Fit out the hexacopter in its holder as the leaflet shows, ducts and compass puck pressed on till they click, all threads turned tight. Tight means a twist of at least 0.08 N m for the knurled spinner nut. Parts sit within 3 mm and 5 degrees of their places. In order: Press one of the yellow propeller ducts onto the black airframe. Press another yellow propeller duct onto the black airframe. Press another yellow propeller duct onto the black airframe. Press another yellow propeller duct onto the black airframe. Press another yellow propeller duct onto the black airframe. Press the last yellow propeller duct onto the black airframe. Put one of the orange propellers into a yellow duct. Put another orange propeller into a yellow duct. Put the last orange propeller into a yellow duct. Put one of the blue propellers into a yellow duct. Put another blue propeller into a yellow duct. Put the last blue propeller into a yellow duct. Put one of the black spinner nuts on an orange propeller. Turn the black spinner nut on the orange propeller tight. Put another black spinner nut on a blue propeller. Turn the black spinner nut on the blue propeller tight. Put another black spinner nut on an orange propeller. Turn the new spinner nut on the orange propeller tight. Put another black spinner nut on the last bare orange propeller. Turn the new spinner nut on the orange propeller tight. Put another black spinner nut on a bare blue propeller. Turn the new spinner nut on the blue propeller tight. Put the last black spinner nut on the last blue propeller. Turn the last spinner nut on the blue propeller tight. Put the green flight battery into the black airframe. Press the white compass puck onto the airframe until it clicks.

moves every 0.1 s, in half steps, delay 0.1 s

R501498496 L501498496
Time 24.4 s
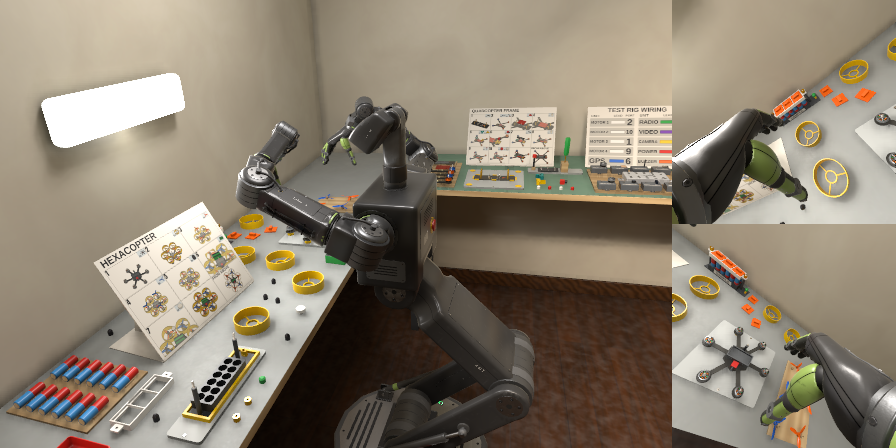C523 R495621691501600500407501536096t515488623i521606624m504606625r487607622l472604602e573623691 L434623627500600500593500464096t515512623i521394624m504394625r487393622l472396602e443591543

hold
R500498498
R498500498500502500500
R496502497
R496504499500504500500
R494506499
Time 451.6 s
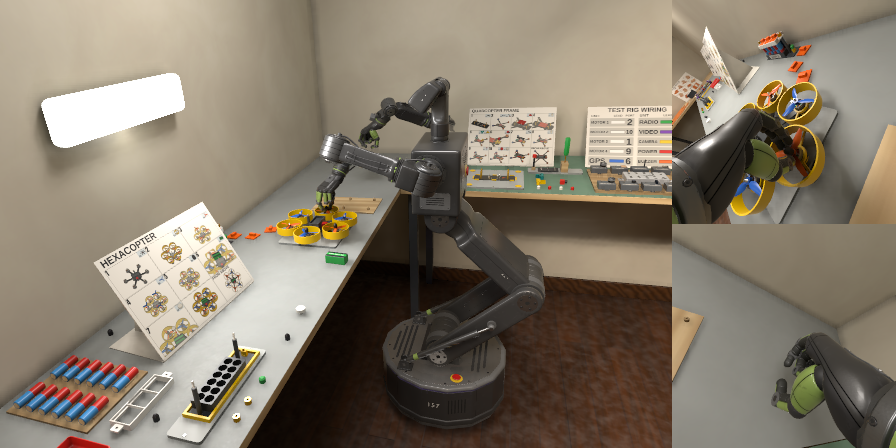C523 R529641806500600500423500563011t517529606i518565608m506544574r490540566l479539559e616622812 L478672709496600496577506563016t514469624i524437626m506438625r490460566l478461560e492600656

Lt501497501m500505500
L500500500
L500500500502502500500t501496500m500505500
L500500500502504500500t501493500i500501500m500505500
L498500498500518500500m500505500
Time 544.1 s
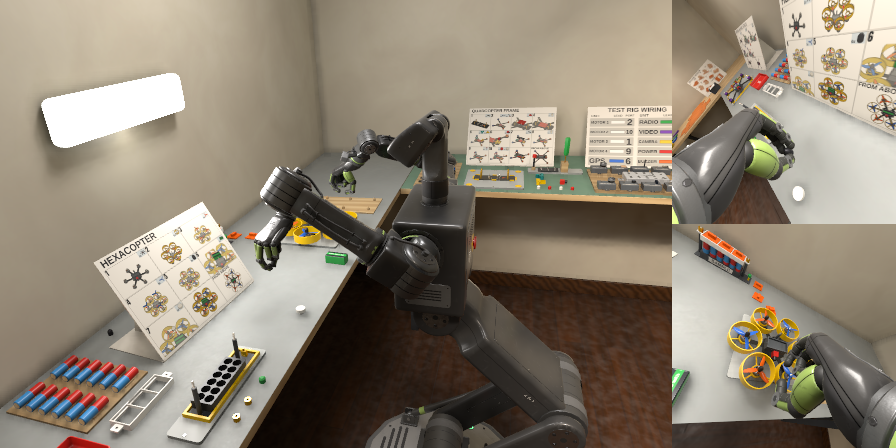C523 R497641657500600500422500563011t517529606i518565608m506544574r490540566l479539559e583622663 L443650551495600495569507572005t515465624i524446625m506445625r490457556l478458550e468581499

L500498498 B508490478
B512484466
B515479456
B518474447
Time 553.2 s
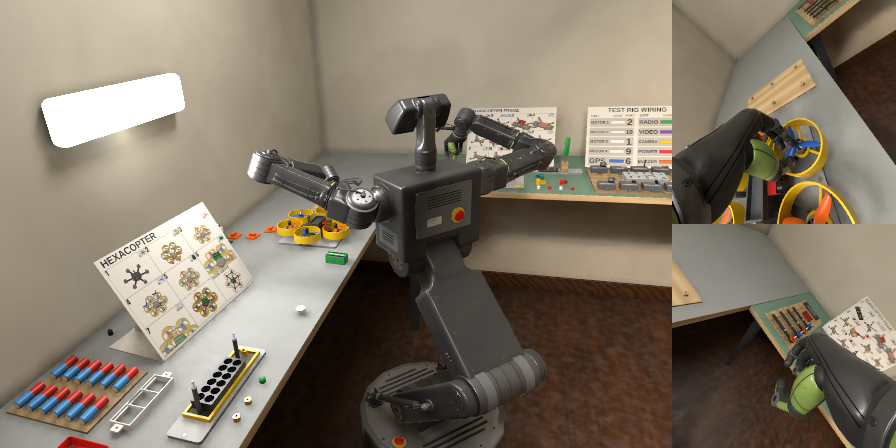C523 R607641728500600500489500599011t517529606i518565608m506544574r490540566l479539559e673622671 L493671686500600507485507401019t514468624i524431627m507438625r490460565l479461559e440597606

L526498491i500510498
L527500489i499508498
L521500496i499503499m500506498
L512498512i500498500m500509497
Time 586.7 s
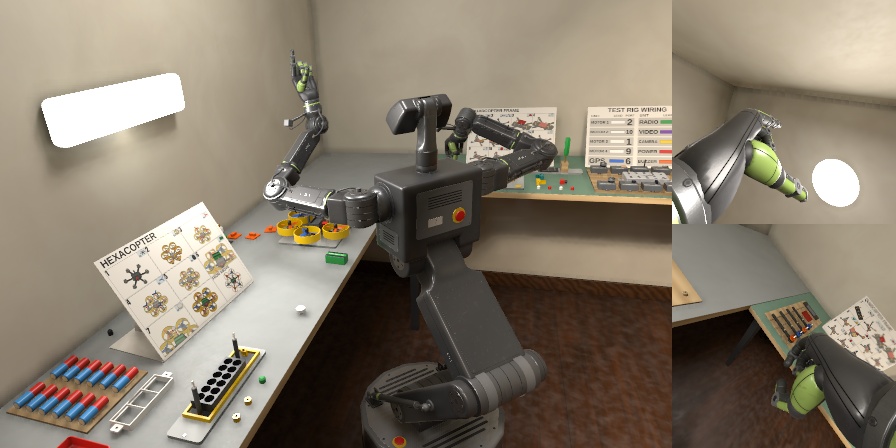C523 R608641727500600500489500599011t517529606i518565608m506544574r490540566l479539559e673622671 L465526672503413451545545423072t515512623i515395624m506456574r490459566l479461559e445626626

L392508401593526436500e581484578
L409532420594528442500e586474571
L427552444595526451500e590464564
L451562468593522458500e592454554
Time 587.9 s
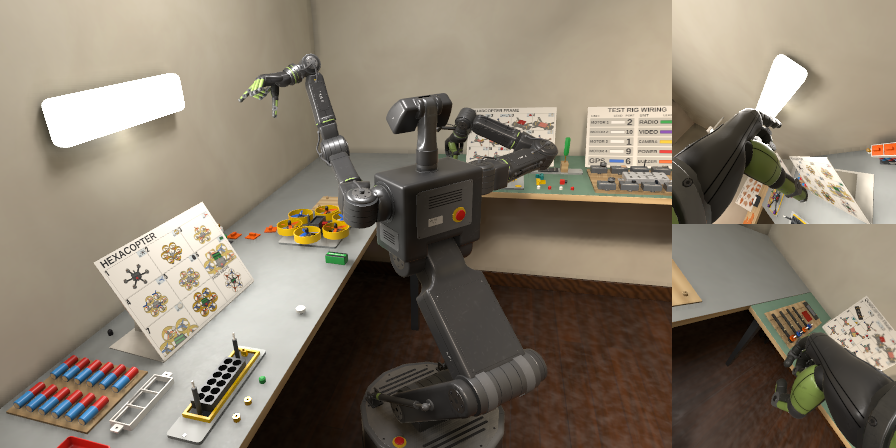C523 R608641727500600500489500599011t517529606i518565608m506544574r490540566l479539559e673622671 L431560653463587467588544516072t515512623i515395624m506456574r490459566l479461559e493597652

L472502487570516472500e515436474
L477498492568516472500e516438470
L486496499568514472500e516440468
L493494505565514469500e516446466
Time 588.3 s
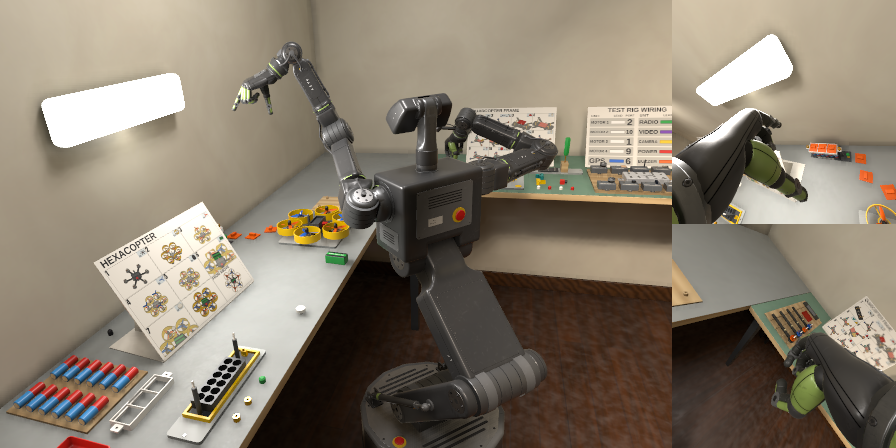C523 R607641727500600500489500599011t517529606i518565608m506544574r490540566l479539559e673622671 L428561654480597514596517521072t515512623i515395624m506456574r490459566l479461559e495586647

L500494510563514467500e516448466
L505492515564514465500e516454466
L510492520560512464500e516460466
L514494523558512460500e516464468
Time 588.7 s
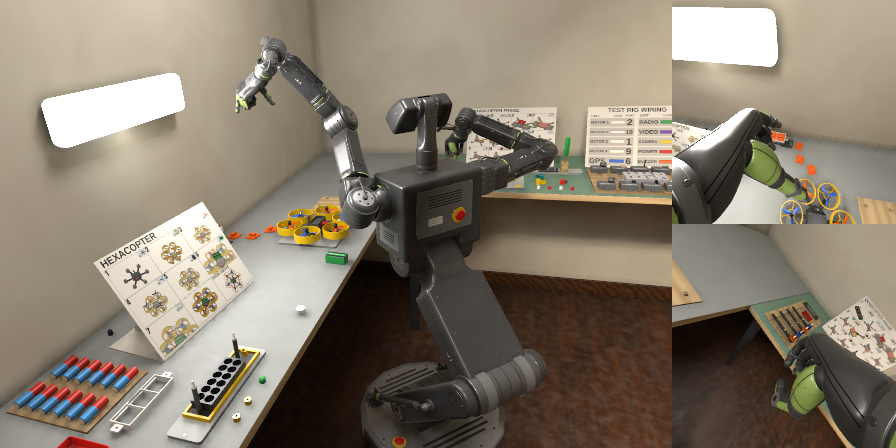C523 R608641727500600500489500599011t517529606i518565608m506544574r490540566l479539559e673622671 L430559659507580559598483511072t515512623i515395624m506456574r490459566l479461559e499574639

L516496523559510456500e515468472
L514498523557508454500e513472474
L512502523554508451500e508478477
L510506520551508446500e506480479
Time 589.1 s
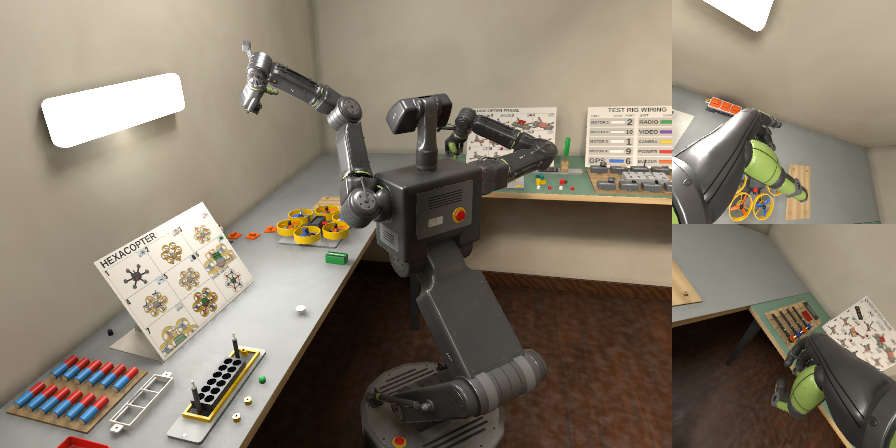C523 R608641727500600500489500599011t517529606i518565608m506544574r490540566l479539559e673622671 L434557666533541585587451489072t515512623i515395624m506456574r490459566l479461559e502567633

L509508518547506444500e506482479
L509510518543504443500e508484481
L511512516539504442500e507486483
L512512514535506443500e507488485
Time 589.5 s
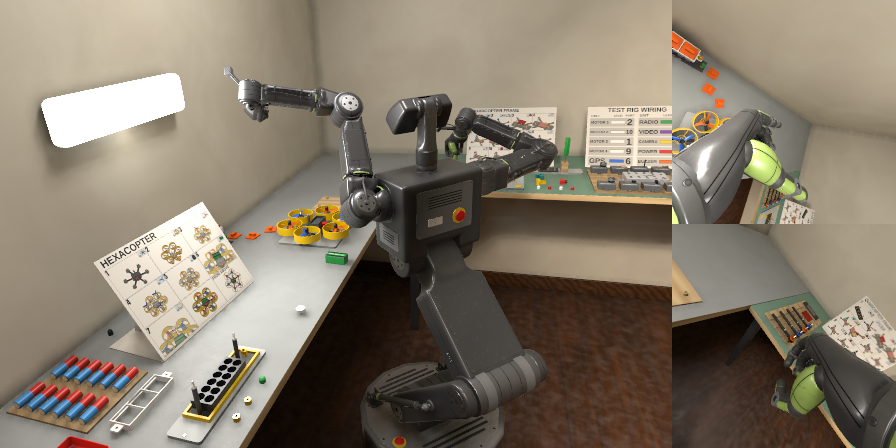C523 R608641727500600500489500599011t517529606i518565608m506544574r490540566l479539559e673622671 L438557672544485589554425461072t515512623i515395624m506456574r490459566l479461559e504562627

L512514514532506447500e505488485
L512516512528506446500e507488485
L512516510524506448500e507490487
L515516509521508451500e507490487
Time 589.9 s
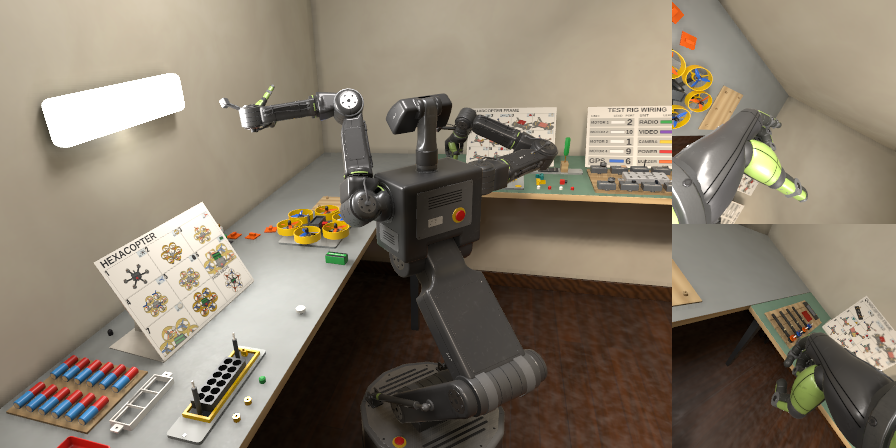C523 R608641727500600500490500599011t517529606i518565608m506544574r490540566l479539559e673622671 L440559674536453581523421443072t515512623i515395624m506456574r490459566l479461559e505560625

L515516509519508455500e507490487
L515516507516508456500e507492487
L515518507514508458500e506492489
L515516507511506461500e506492489
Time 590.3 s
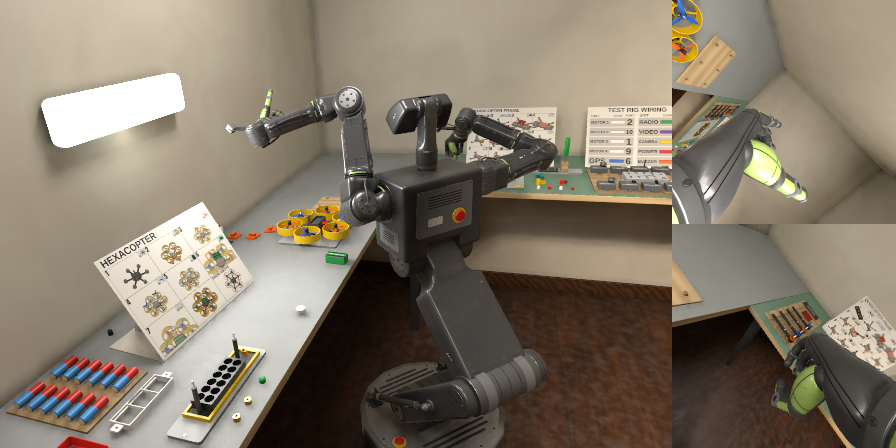C523 R608641727500600500489500599011t517529606i518565608m506544574r490540566l479539559e673622671 L444562676519432571493427432072t515512623i515395624m506456574r490459566l479461559e506558622

L515516507511506465500
L515516505510508469500
L516514503507508471500
L514514503505506472500
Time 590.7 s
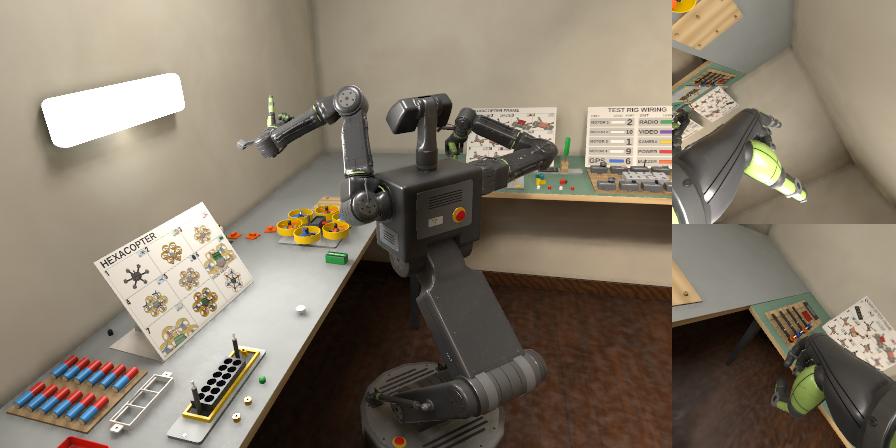C523 R608641727500600500489500599011t517529606i518565608m506544574r490540566l479539559e673622671 L447565678504424564471437428072t515512623i515395624m506456574r490459566l479461559e507557620

L514512503504504476500
L512510502504504480500
L508508501503504484500
L506508499502504488500
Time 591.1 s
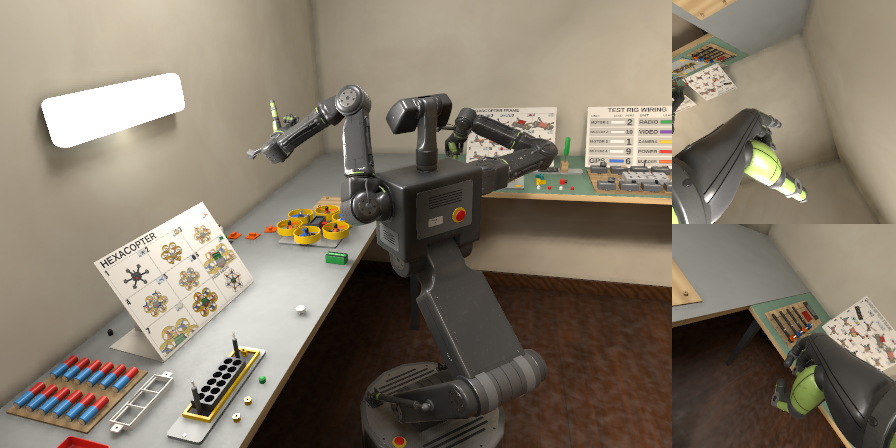C523 R608641727500600500489500599011t517529606i518565608m506544574r490540566l479539559e673622671 L449568679493422562458446427072t515512623i515395624m506456574r490459566l479461559e509556619

L504506499502504490500
L502502498501502494500
L500500498501500496500
hold
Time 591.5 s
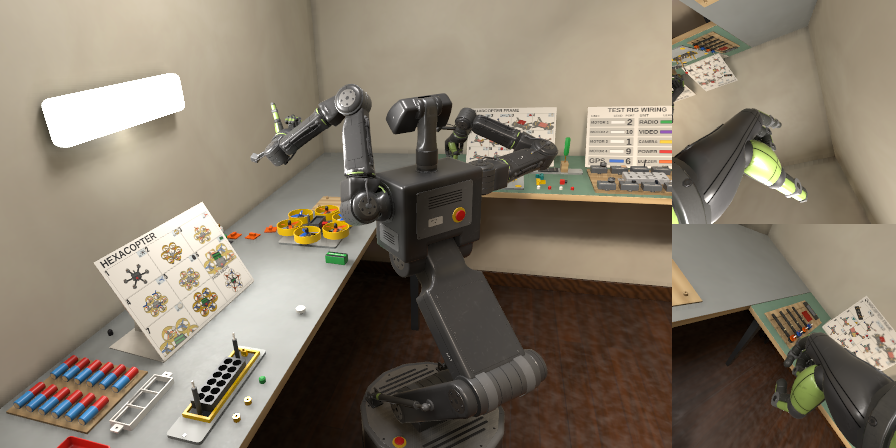C523 R608641727500600500489500599011t517529606i518565608m506544574r490540566l479539559e673622671 L450569679489422561454450427072t515512623i515395624m506456574r490459566l479461559e509556619

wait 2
L498500498
L496504497500500502500
L496506497497498504500e496500497
L495510495497498506500
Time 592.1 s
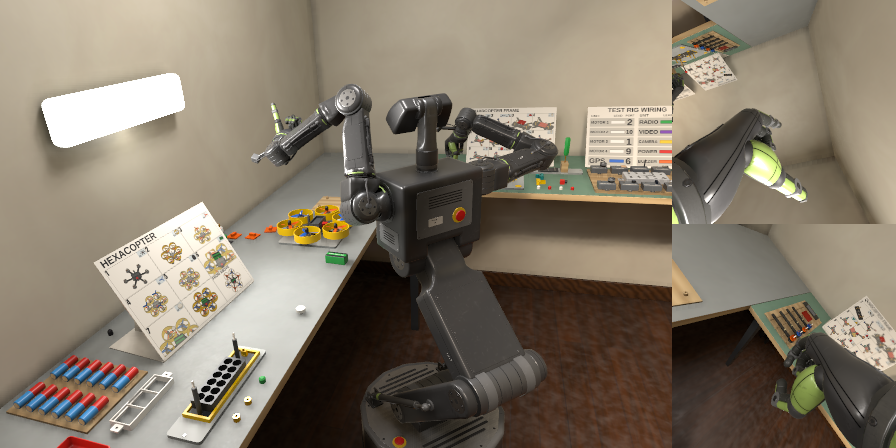C523 R608641727500600500489500599011t517529606i518565608m506544574r490540566l479539559e673622671 L450570679489422561454449427072t515512623i515395624m506456574r490459566l479461559e509556619

L493514493495498507500
L491518492494496509500
L489520492494496511500
L489524492492496511500e491504506
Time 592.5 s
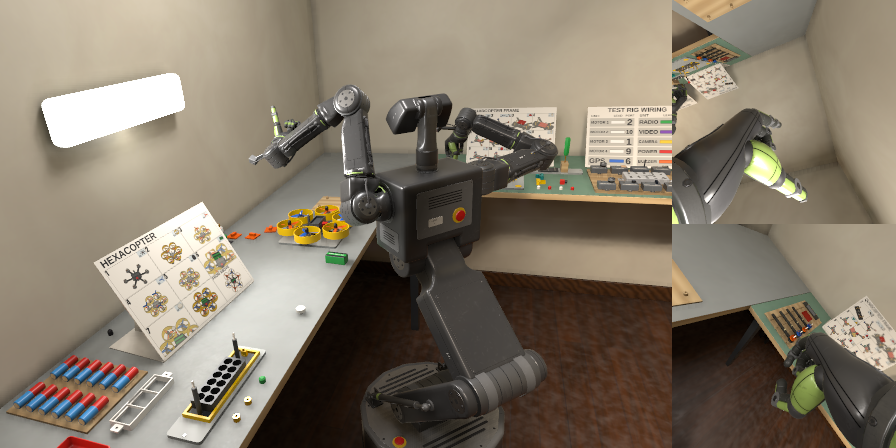C523 R608641727500600500489500599011t517529606i518565608m506544574r490540566l479539559e673622671 L449573678492424564458444428072t515512623i515395624m506456574r490459566l479461559e508557620

L490528490490496512500e489504506
L488530488489496514500e490506510
L488534486487496516500e488508512
L489538484486496518500e487510514
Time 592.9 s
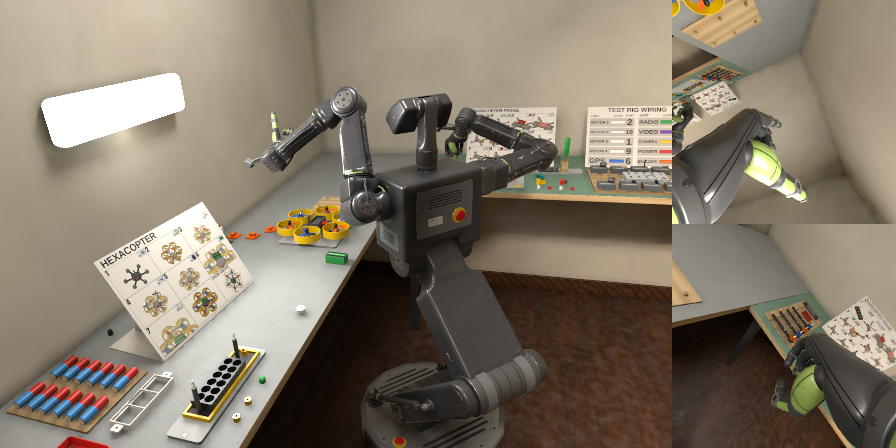C523 R608641727500600500489500599011t517529606i518565608m506544574r490540566l479539559e673622671 L448579677497428569466435431072t515512623i515395624m506456574r490459566l479461559e505558621

L487542481486498520500e487512516
L488544479484498519500e485514515
L488548475482498521500e485514517
L489550473482498521500e484514519
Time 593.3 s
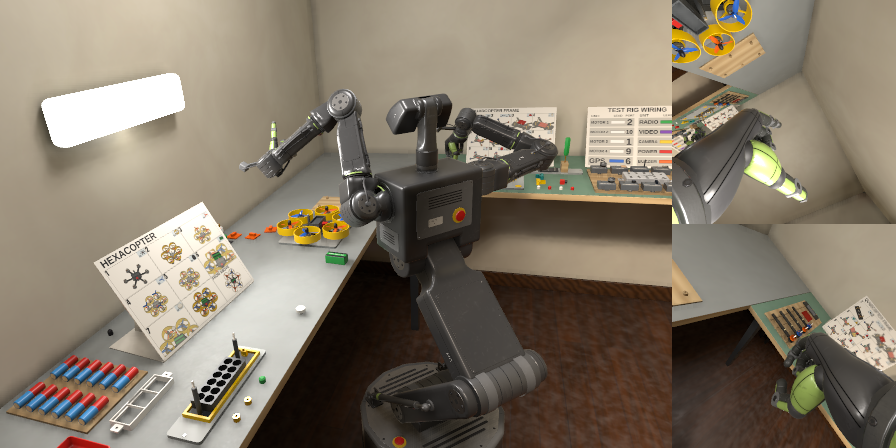C523 R608641727500600500489500599011t517529606i518565608m506544574r490540566l479539559e673622671 L446589674505436577478424439072t515512623i515395624m506456574r490459566l479461559e502560625

L491550470481500523500e482516519
L492554466479502525500e482518519
L495556462477504524500
L498556459477506524500
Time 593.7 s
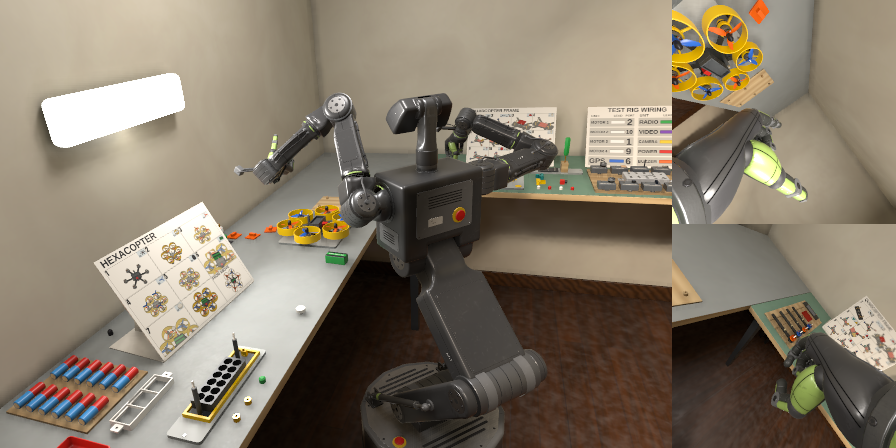C523 R608641727500600500489500599011t517529606i518565608m506544574r490540566l479539559e673622671 L444601668515451586493413451072t515512623i515395624m506456574r490459566l479461559e498564629

L498556455477506524500
L501558449476508522500
L504556446476510522500e477530524
L505554440473512523500e477536526
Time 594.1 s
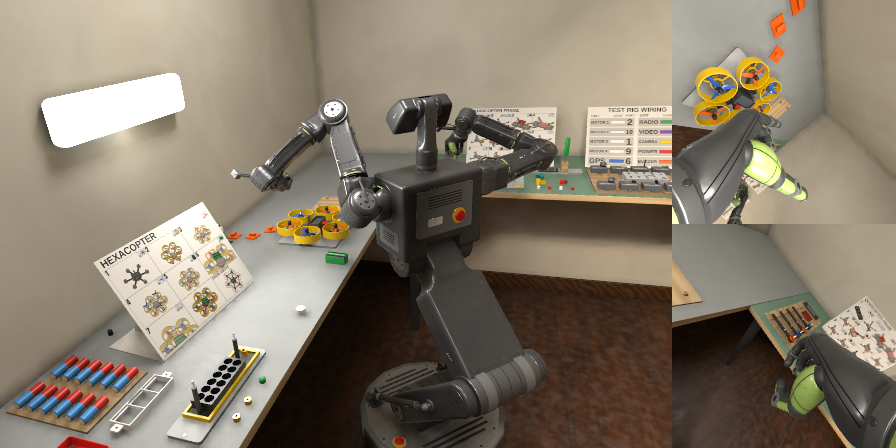C523 R608641727500600500489500599011t517529606i518565608m506544574r490540566l479539559e673622671 L445615658527471592507406468072t515512623i515395624m506456574r490459566l479461559e493569633

L504552434472512521500e473538525
L497544430470510521500e471538523
L486534432470506519500e472538521
L473522436470500517500e472538517
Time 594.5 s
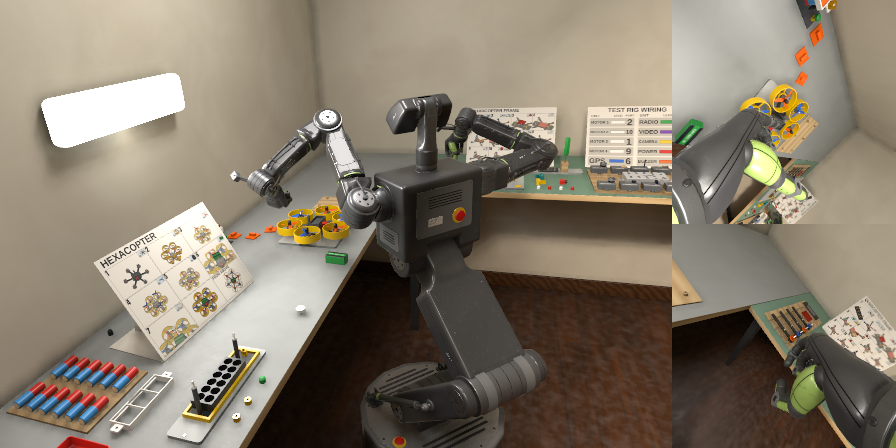C523 R608641727500600500489500599011t517529606i518565608m506544574r490540566l479539559e673622671 L446628644537497593521403488072t515512623i515395624m506456574r490459566l479461559e487577639

L461510438471492515500e473538515
L452500440469484515500e473538513
L448492439468480516500e475536514
L448486439468480518500e474538509
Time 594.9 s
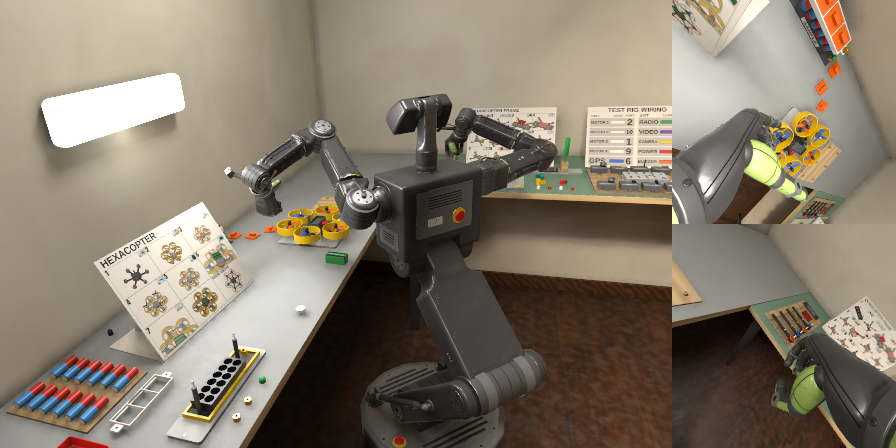C523 R608641727500600500489500599011t517529606i518565608m506544574r490540566l479539559e673622671 L438632630531523592533406512072t515512623i515395624m506456574r490459566l479461559e481585642

L450480440466480518500e476540510
L454472441464480518500e476542510
L458466441462480519500e474544507
L464462444462480519500e476546508
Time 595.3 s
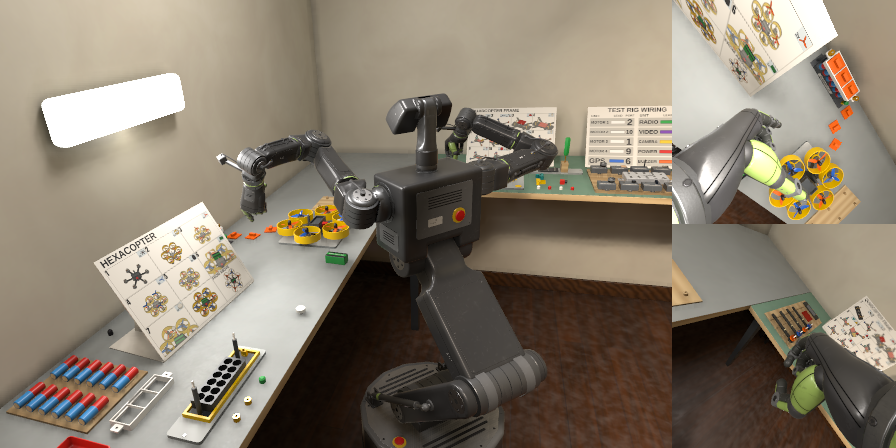C523 R608641727500600500489500599011t517529606i518565608m506544574r490540566l479539559e673622671 L427628617512550586541419541072t515512623i515395624m506456574r490459566l479461559e475594644

L470454452461482521500e479546506
L474448456457482521500e479548504
L478444463455482522500e479550502
L483438470455482524500e478552500
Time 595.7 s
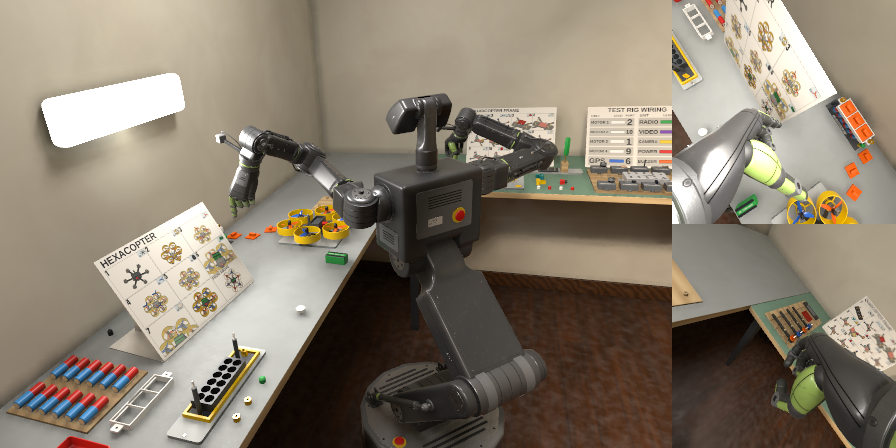C523 R608641727500600500489500599011t517529606i518565608m506544574r490540566l479539559e673622671 L419620605492575566544443570072t515512623i515395624m506456574r490459566l479461559e470604645

L489434482453484524500e478554498
L495432493451484523500e480554496
L499430506450484525500e481556494
L503432519450486525500e481560492
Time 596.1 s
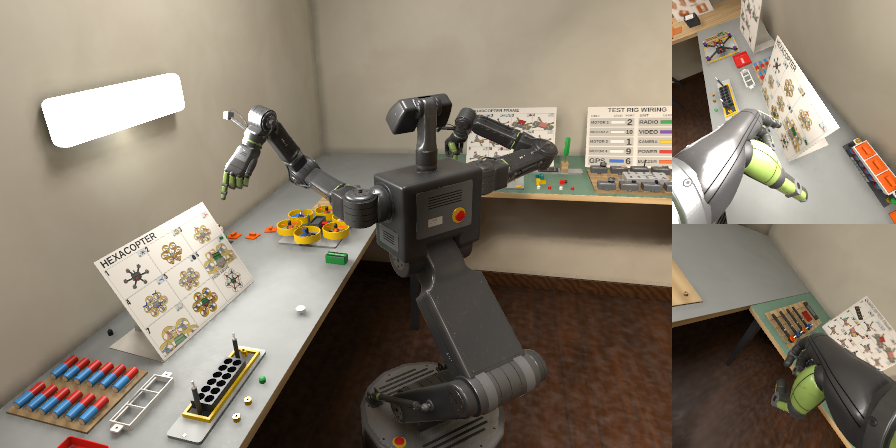C523 R608641727500600500489500599011t517529606i518565608m506544574r490540566l479539559e673622671 L416606599470590532540481590072t515512623i515395624m506456574r490459566l479461559e466616645

L508436532448488527500e485558491
L514440543446488529500e488560490
L521442553447486531500e485556485
L526436556452480540500e483546483
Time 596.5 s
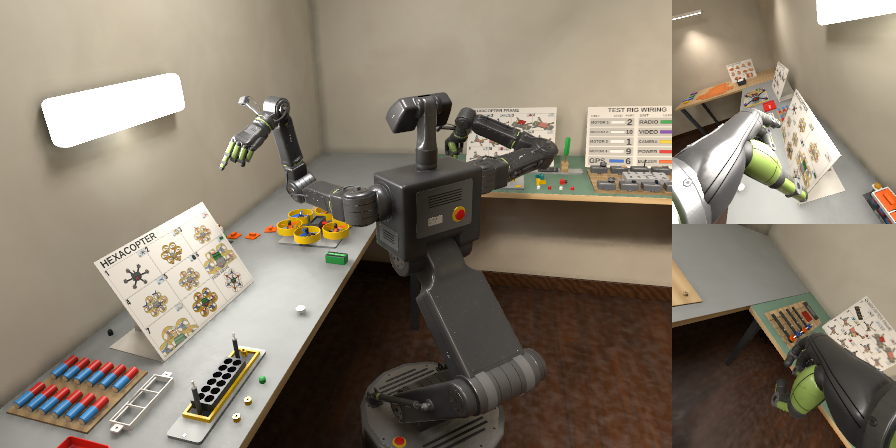C523 R608641727500600500490500599011t517529606i518565608m506544574r490540566l479539559e674622670 L417591605450586492530526592072t515512623i515395624m506456574r490459566l479461559e462629643

L535422551460474551500e479530480
L546410549467468567500e474512477
L558406550471466580500e470504474
L568412560469470588500e469502472
